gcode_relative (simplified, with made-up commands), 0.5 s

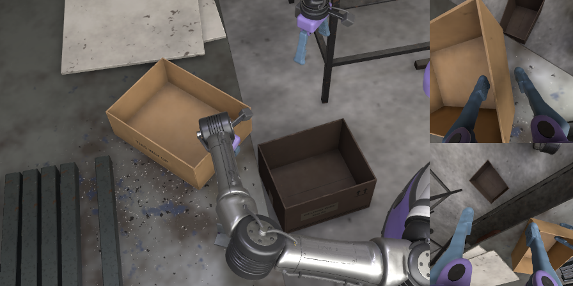R 530 -119 971, 0 0 -100, 0 100 0, 100. L 598 177 827, 24 -34 -91, -97 -7 -23, 50. Camera 18 786 2093, 40 -39 -83, -79 -61 -9

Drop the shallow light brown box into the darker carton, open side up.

T2 G91 G1 X0.0 Y0.0 Z0.0 A0.0 B0.0 C0.0 S0.0
